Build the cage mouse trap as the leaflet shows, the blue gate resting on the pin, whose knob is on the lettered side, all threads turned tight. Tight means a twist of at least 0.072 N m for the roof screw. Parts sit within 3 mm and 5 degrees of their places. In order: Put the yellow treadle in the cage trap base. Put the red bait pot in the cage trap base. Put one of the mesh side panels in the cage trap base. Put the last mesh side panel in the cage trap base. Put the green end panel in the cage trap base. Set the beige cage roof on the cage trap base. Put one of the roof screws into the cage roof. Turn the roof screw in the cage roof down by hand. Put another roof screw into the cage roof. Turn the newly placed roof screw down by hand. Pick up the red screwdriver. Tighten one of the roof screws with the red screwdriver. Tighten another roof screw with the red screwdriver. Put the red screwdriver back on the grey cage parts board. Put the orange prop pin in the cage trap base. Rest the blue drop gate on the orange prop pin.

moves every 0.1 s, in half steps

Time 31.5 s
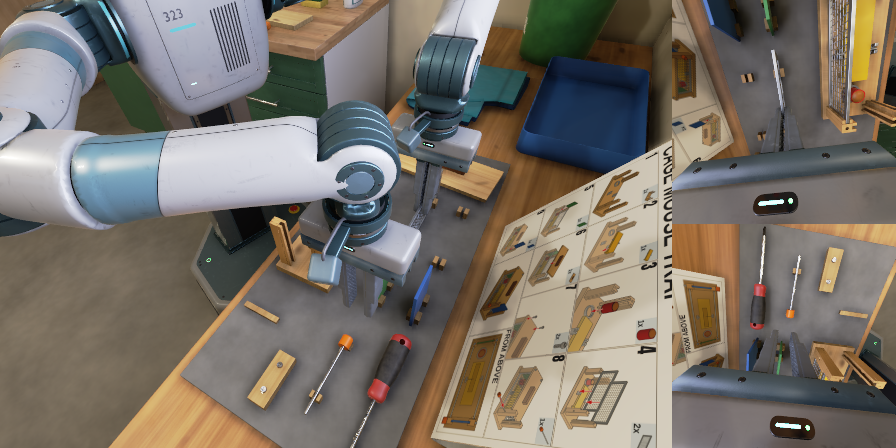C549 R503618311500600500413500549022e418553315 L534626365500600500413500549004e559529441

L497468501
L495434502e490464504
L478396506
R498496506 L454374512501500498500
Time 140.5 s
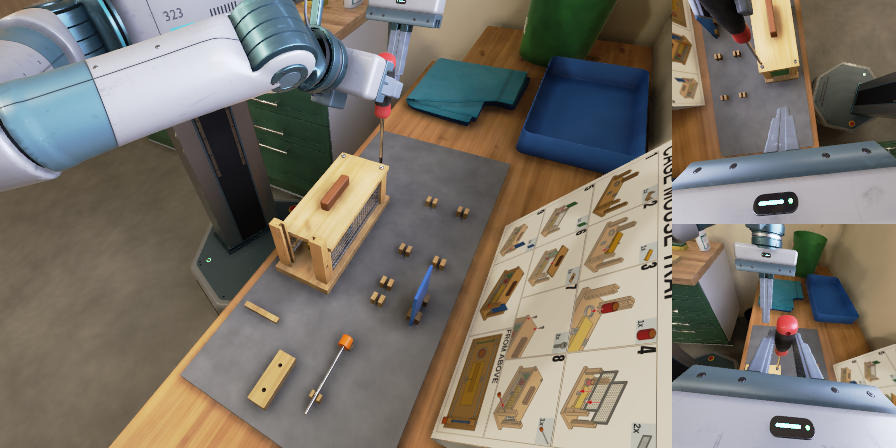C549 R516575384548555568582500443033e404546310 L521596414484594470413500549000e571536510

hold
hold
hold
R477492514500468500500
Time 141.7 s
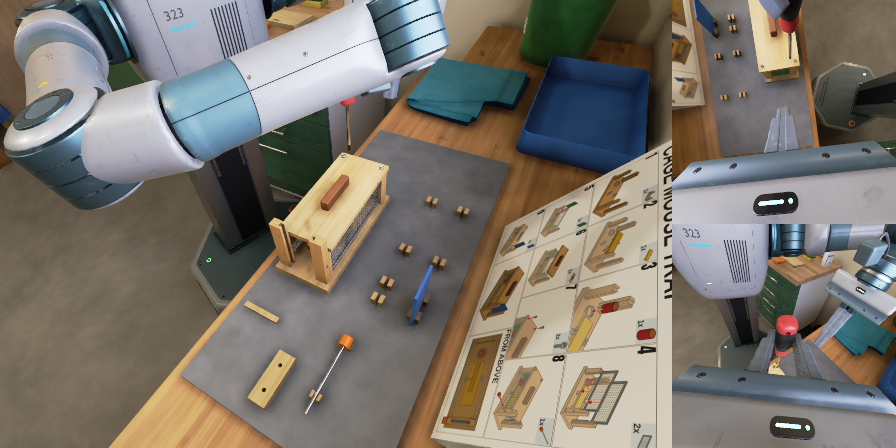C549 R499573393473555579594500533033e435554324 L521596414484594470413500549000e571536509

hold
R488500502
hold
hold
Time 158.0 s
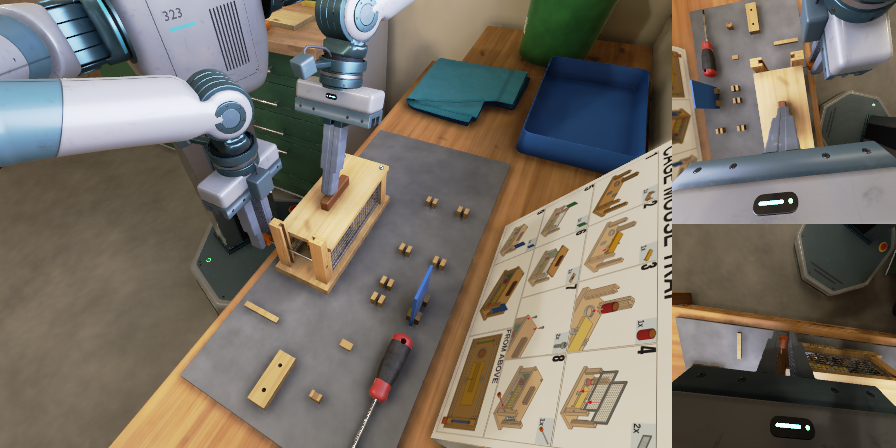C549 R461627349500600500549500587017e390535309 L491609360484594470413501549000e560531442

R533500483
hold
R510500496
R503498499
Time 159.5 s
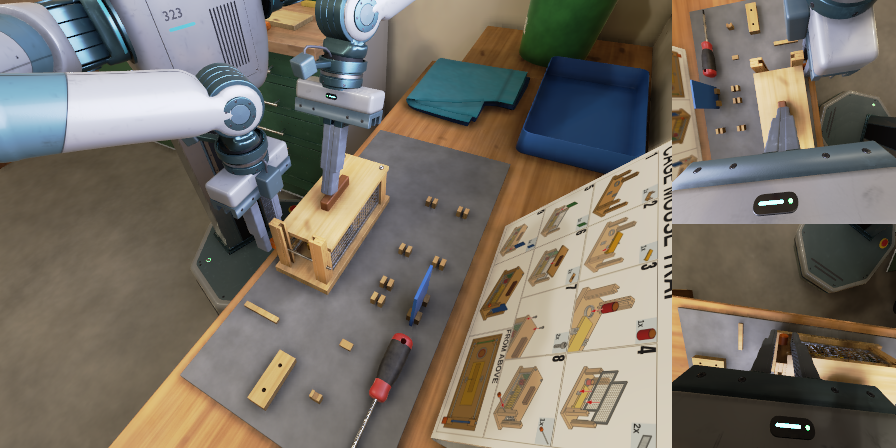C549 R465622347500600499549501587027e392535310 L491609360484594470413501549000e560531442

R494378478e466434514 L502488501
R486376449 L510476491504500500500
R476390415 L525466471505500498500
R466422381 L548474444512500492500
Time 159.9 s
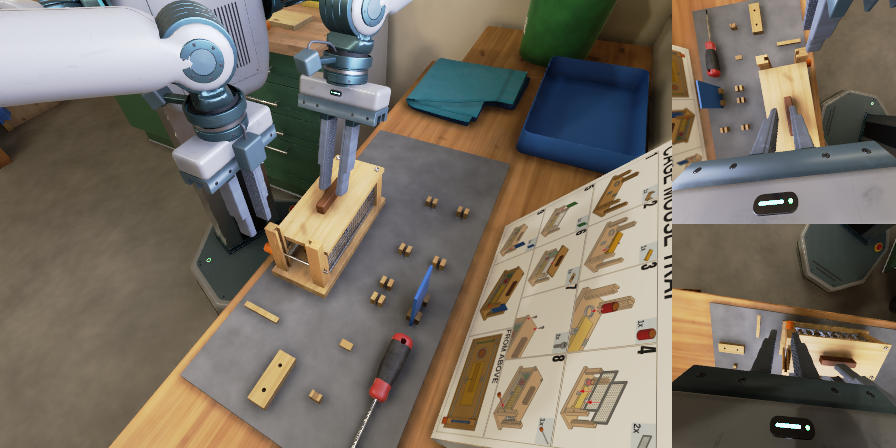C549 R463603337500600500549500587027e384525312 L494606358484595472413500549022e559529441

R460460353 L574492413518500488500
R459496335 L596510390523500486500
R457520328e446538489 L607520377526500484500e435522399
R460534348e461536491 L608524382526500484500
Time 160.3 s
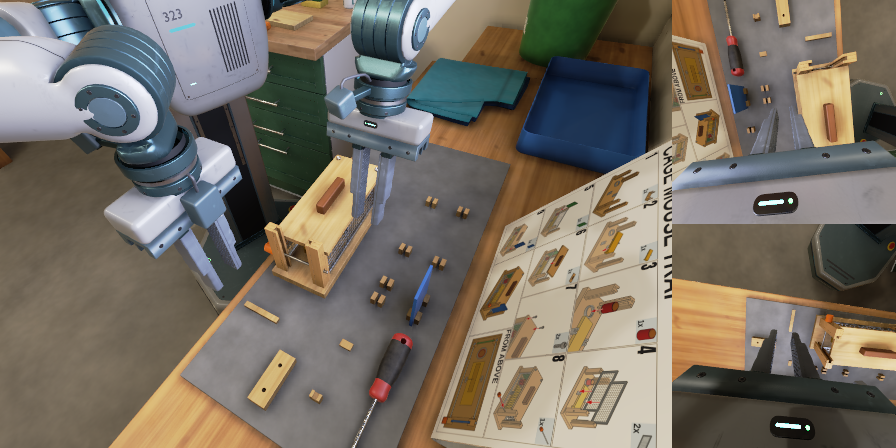C549 R457602311500600501549500587027e373529310 L509607340491598485413499549022e552531430

R465536383 L600526391523500486500
R475532417 L591528403520500487500
R485522451 L577532417516500487500
L563534435513500488500
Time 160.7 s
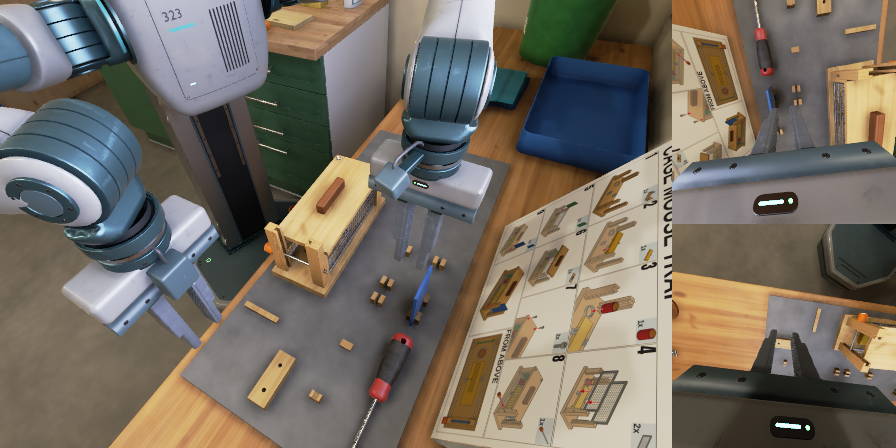C549 R453607297500600500549500587027e369533309 L524612324497600498413498549022e539537412

L540526460
hold
hold
hold
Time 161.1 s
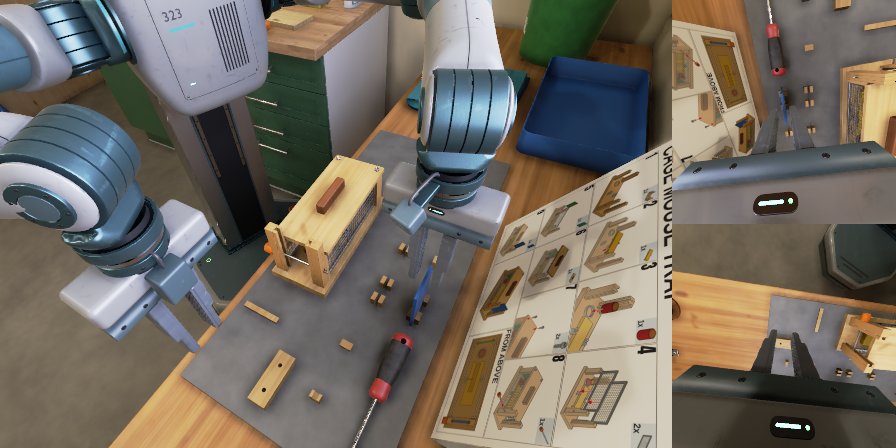C549 R453608296500600500549500587027e369534309 L527615320500600500413500549022e532541406

hold
R501500503
hold
hold
R502498505
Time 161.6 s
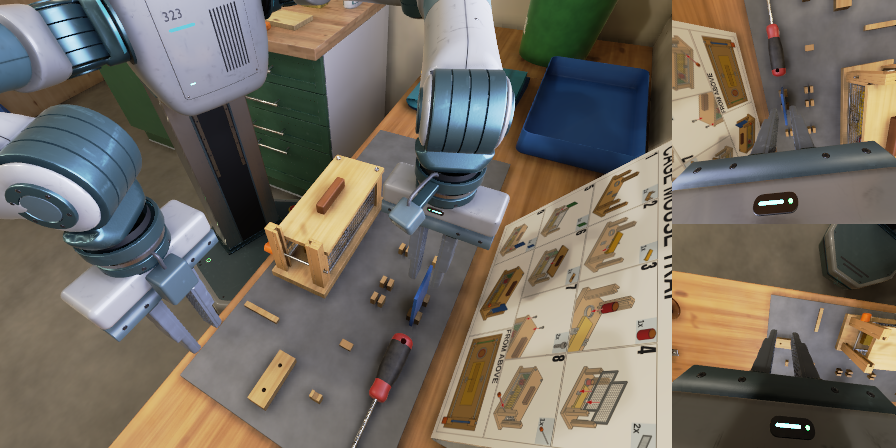C549 R453608296500600500549501587027e369534309 L527615320500600500413500549022e532541406

hold
hold
R500498504
hold
hold
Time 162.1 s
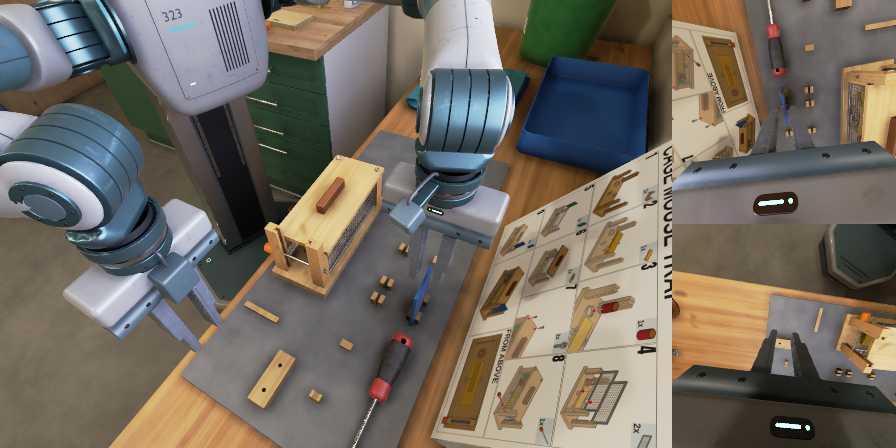C549 R453608297500600500549501587027e369534309 L527615320500600500413500549022e532541406

L499514502
L499532502
L499544504
L499544504
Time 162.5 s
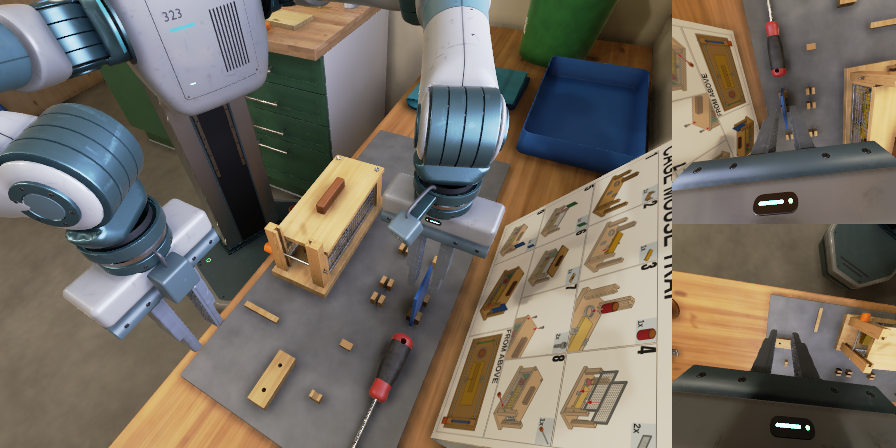C549 R453608297500600500549501587027e369534309 L527620320500600500413500549022e533543405

L499532504
L499516504500500500478
hold
hold
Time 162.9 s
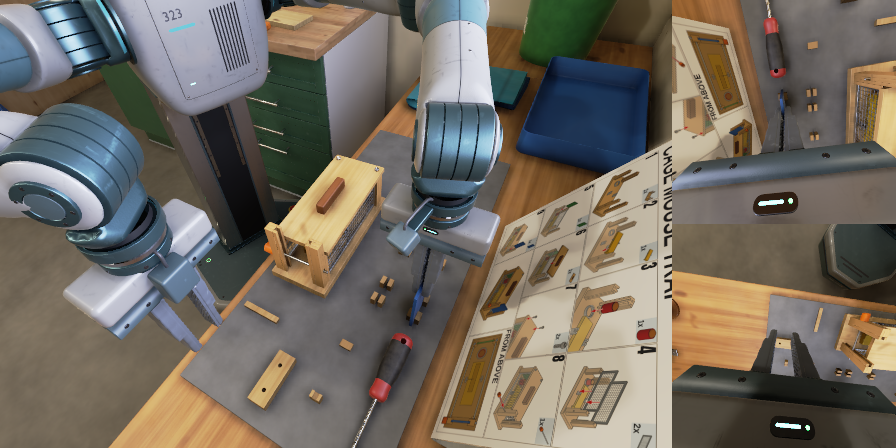C549 R453608297500600500549500587027e369534309 L527623320500600500413500549004e533546405

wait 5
L500494504
L500466504
L498432506500502500500
L486388507500512500500
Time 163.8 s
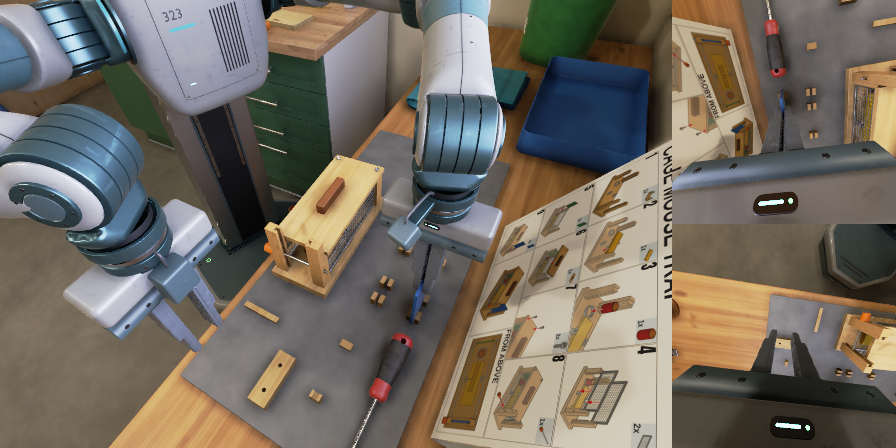C549 R453608297500600500549500587027e369534309 L527619320500600500413500549004e533543405

L471362514500528500500
L442354526500554500500
L416366537500578500500
L396392544500596500500
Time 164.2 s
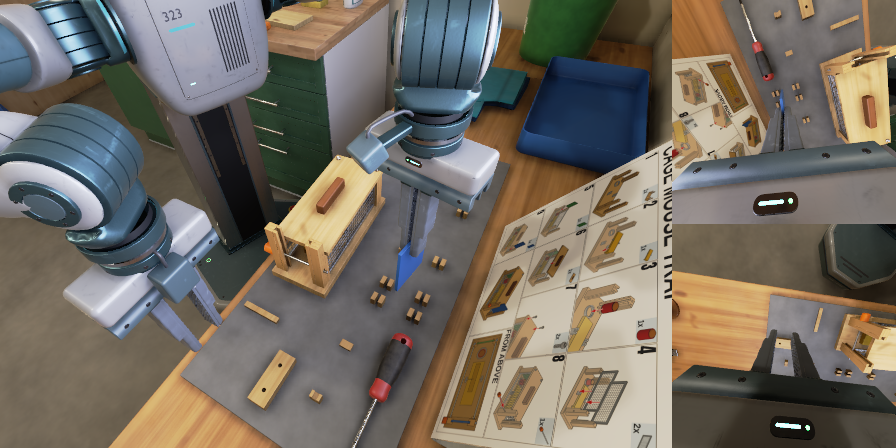C549 R453608297500600500549500587027e369534309 L519597323501600500428501569004e532531408

L386420549502608501500
L382448552502614501500e490468504
L378470550502616501500
L378488550502616501500
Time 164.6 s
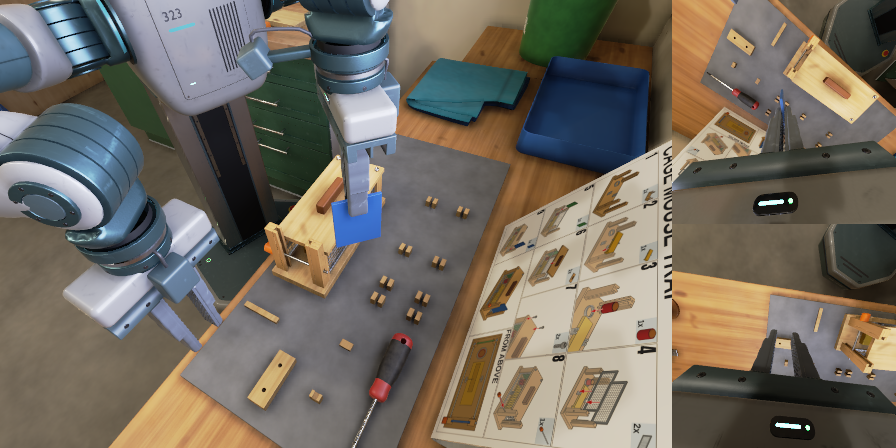C549 R453608297500600500549500587027e369534309 L501587330501600500482501598004e531524410

L380502551502612501500
L395516546502598501500
L416524537501580503500
L447522524501552503500
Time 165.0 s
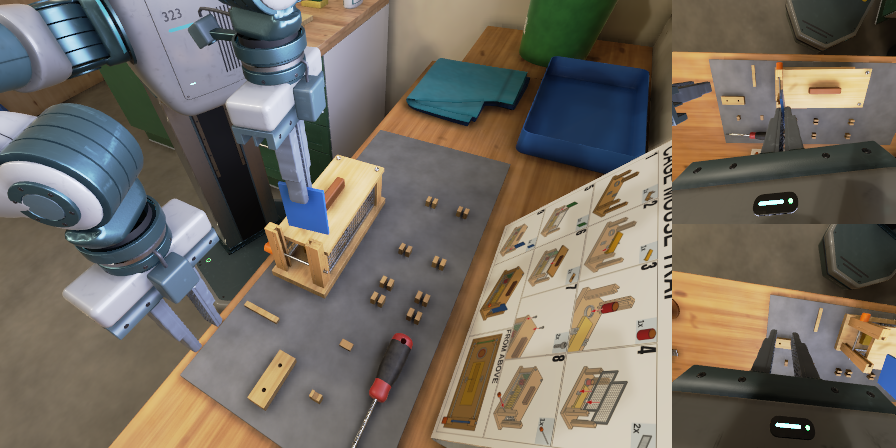C549 R453608297500600500549500587027e369534309 L483588337501600500539500592004e529525408

L473512513
L491504507
hold
hold
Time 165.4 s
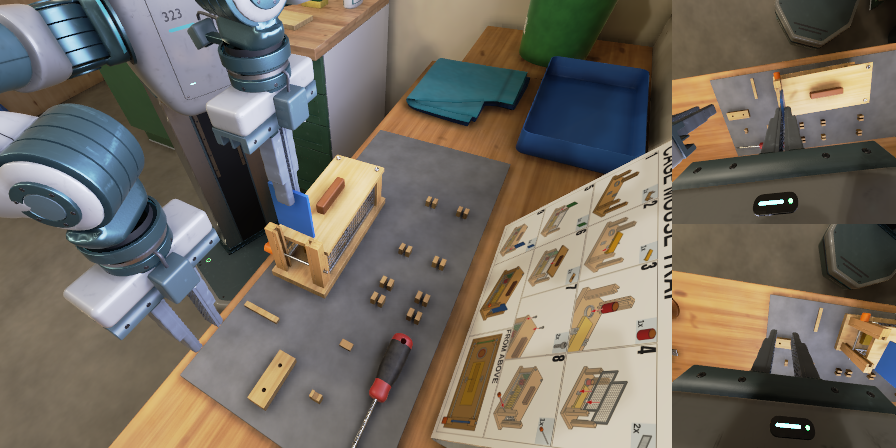C549 R453608297500600500549501587027e369534309 L479590338500600500549500587004e529526408

hold
L495498496498496499500
L493498491498492499500
L493498491
hold
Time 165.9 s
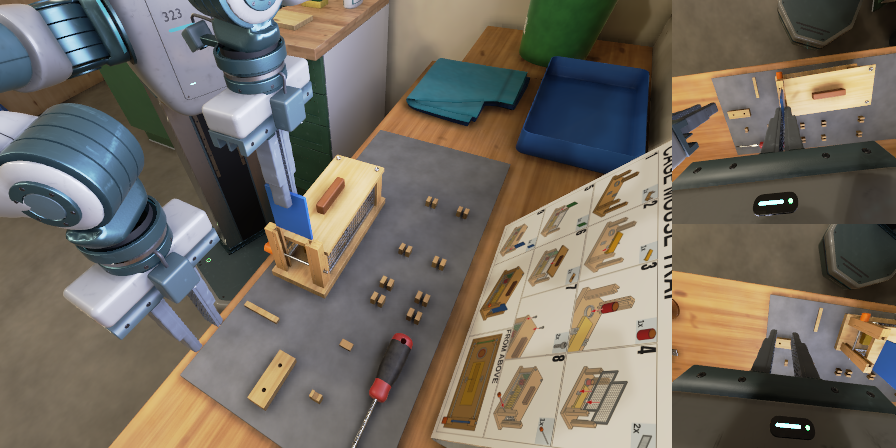C549 R453608297500600500549501587027e369534309 L478590337500600500547500588004e527526407

hold
hold
L501500503502500505500
L502502501506500511500
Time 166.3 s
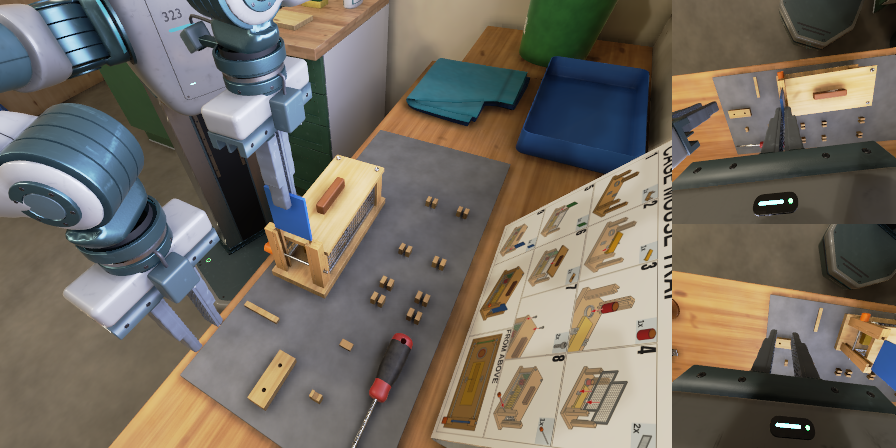C549 R453608297500600500549501587027e369534309 L478590337499600500546500589004e527526406

L502506501
L502508501
L502506501
L502504501
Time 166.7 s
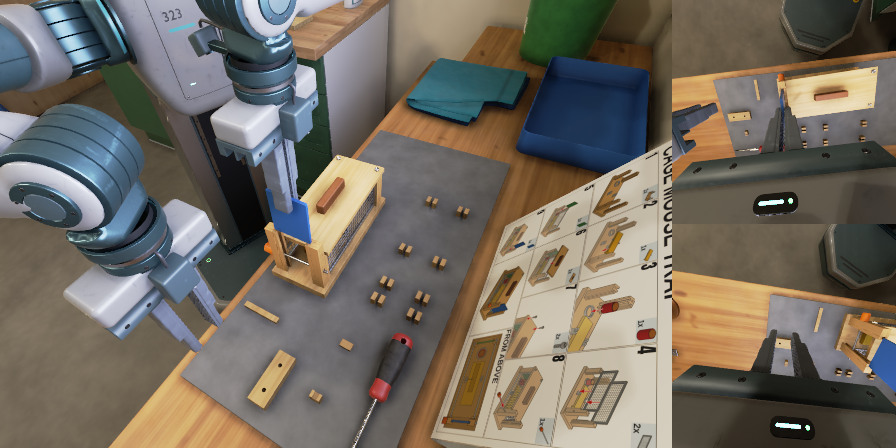C549 R453608297500600500549501587027e369534309 L478592336495600503546500589004e528529406

L499504504496500494500
L495506507494500489500
L495506507
hold
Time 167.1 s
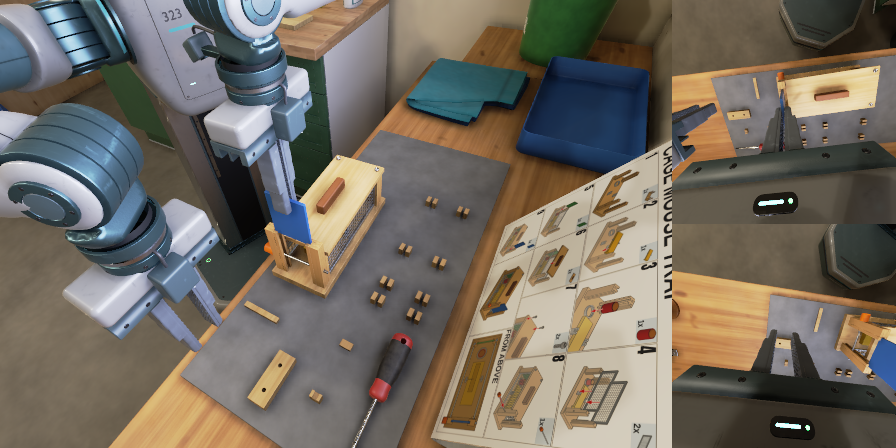C549 R453608297500600500549500587027e369534309 L478593336500600500546500589004e528528406

hold
hold
L500520504
L500542504e502520494
L500564504
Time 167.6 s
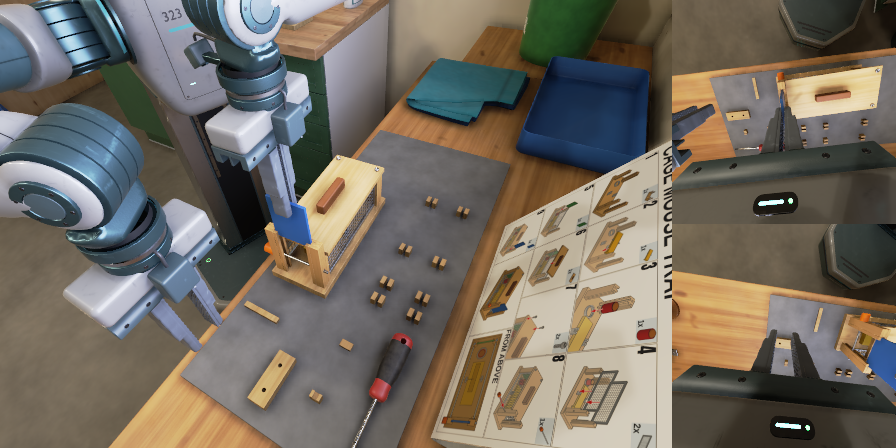C549 R453608297500600500549501587027e369534309 L478596337500600500546500589004e528529406

L499570502
L499560502
L499542502
L500524504
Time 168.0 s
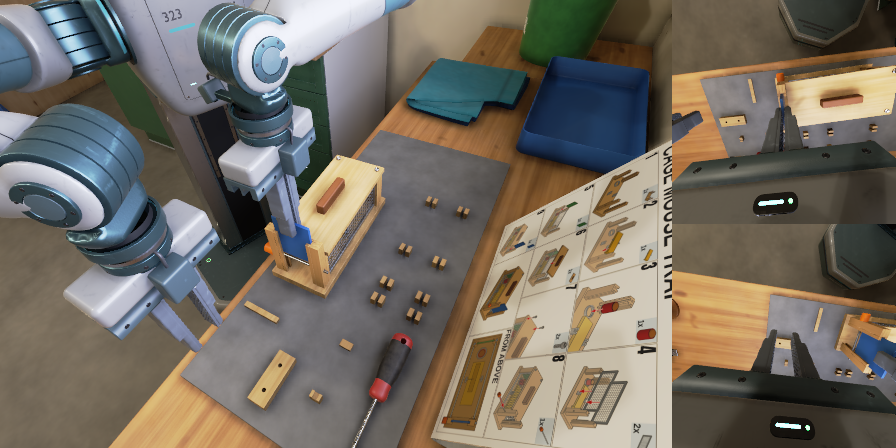C549 R453608297500600500549501587027e369534309 L478606336500600500546500589004e529534405

L500510504498500499514
L501502503
hold
hold
hold
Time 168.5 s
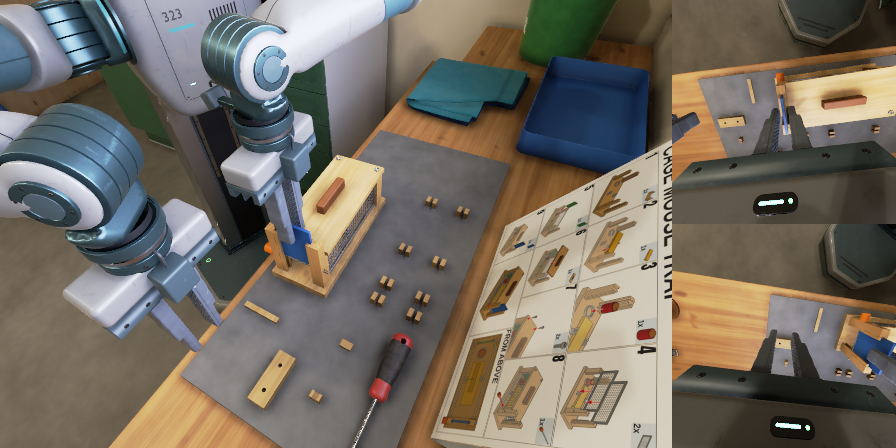C549 R453608297500600500549500587027e369534309 L478607336501600500546500589018e529535405

hold
L499494504
L500476504
L501454507
L514440525
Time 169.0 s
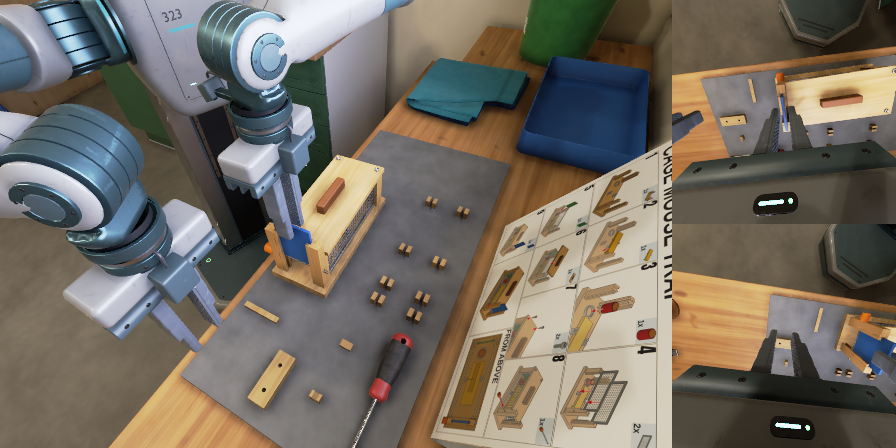C549 R453608297500600500549500587027e369534309 L478605337500600499546500589018e529533405

L526436547
L547434581
L560430602
L562442604
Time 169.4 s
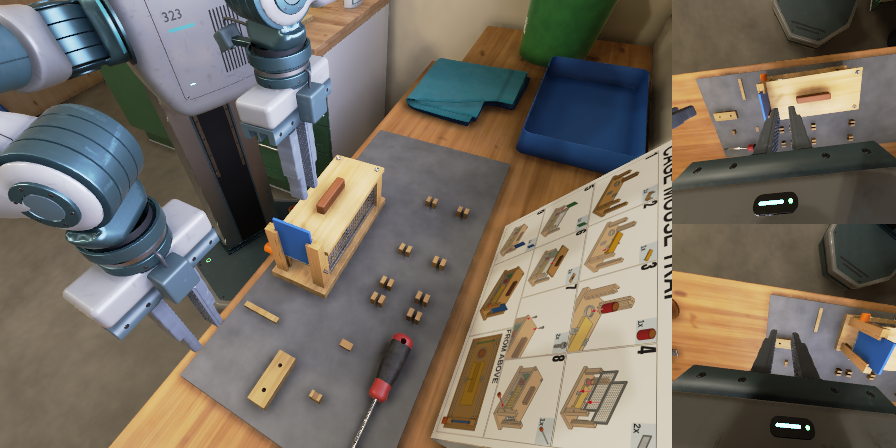C549 R453608297500600500549500587027e369534309 L484594347501600499546501589018e537527414

L550458589
L533478558e534486544
hold
hold
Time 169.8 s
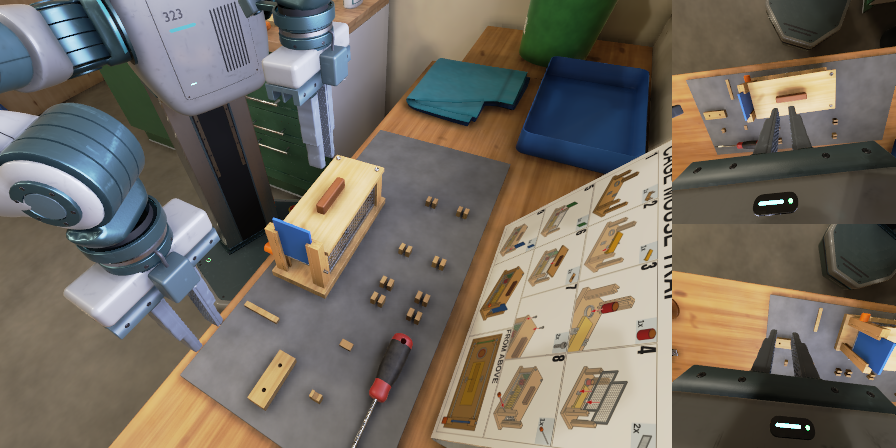C549 R453608297500600500549501587027e369534309 L490589358500600499546501589018e545523424

hold
hold
hold
hold
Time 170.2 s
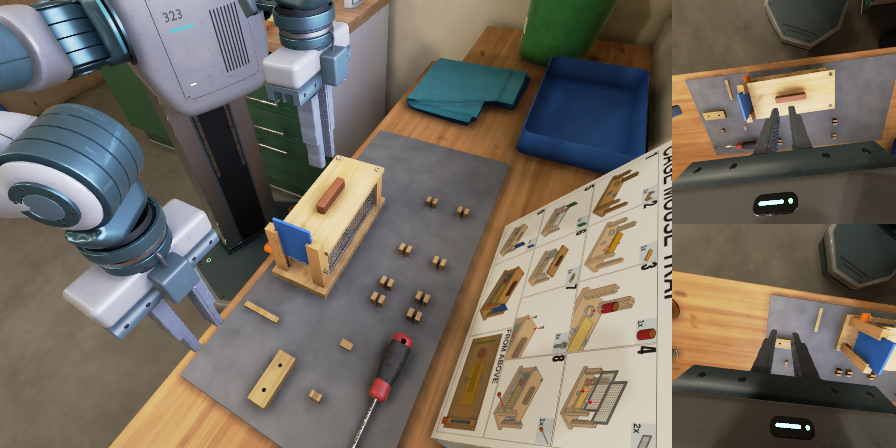C549 R453608297500600500549500587027e369534309 L490589358501600499546500589018e545523424

hold
hold
hold
hold
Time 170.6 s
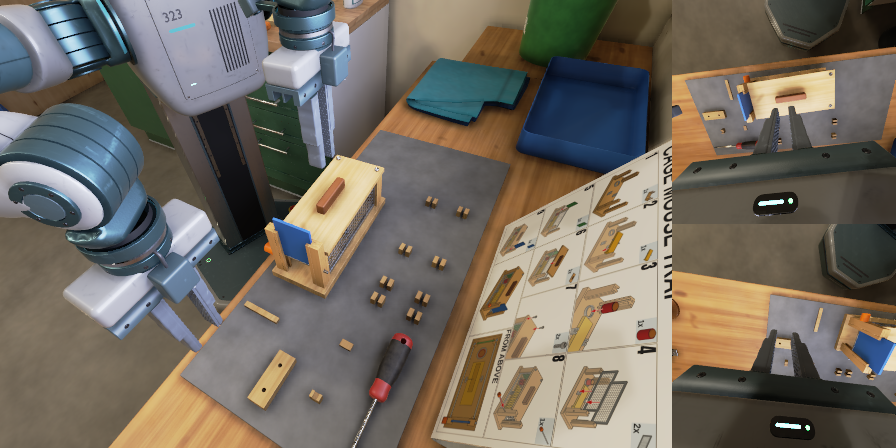C549 R453608297500600500549501587027e369534309 L490589358501600500546500589018e545523424

hold
hold
hold
hold
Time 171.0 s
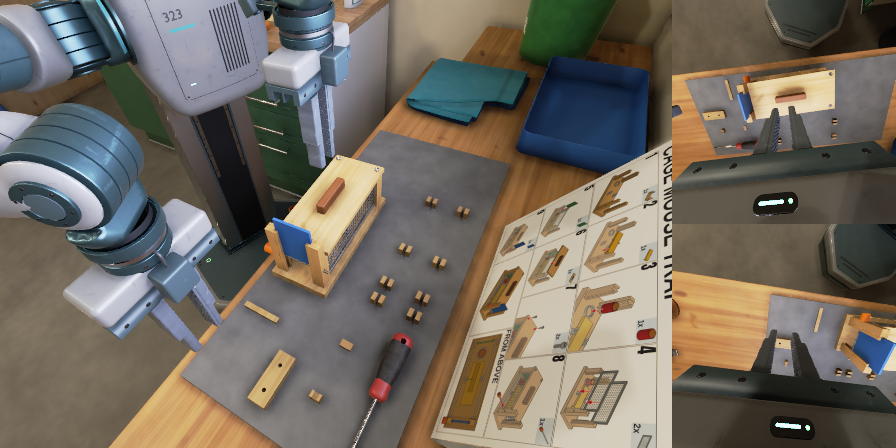C549 R453608297500600500549501587027e369534309 L490589358501600500546500589018e545523424

done
